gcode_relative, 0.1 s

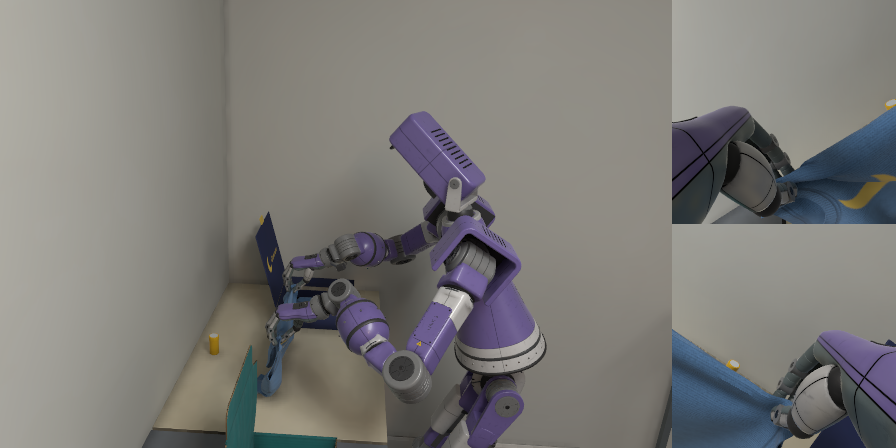R 527 -149 207, 37 2 -93, 93 5 37, 0, tips 16 41 123, 21 57 125, 4 56 125, -12 51 122. L 511 161 208, 37 2 -93, -93 -5 -37, 2, tips 16 -41 123, 21 -58 125, 4 -58 125, -13 -54 122. Base. Camera 263 1524 1008, 7 -94 -32, -99 -9 4

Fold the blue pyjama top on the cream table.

T1 G91 G1 X-1.5 Y0.1 Z-1.5 A0.0 B0.0 C0.0 S0.0
T2 G91 G1 X-1.4 Y0.3 Z-1.5 A0.0 B0.0 C0.0 S0.0
